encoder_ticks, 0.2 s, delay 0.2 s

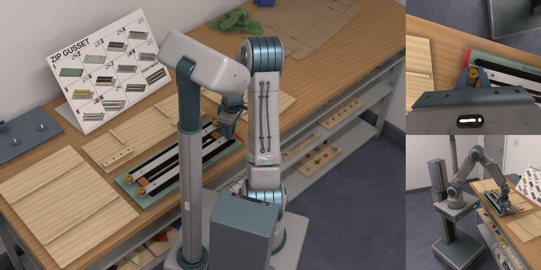R joints -21 27 9 121 -8 32 -47, 437 202 44, 1 0 -100, -99 14 -1, 23. Torso joints 472. Base. Camera -816 -141 1379, 65 23 -72, 34 -94 0
1812,2360,2150,3419,1956,2413,1517,23,472,0,0,2048

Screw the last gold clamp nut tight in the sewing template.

1691,2358,2004,3420,2087,2408,1993,17,472,0,0,2048
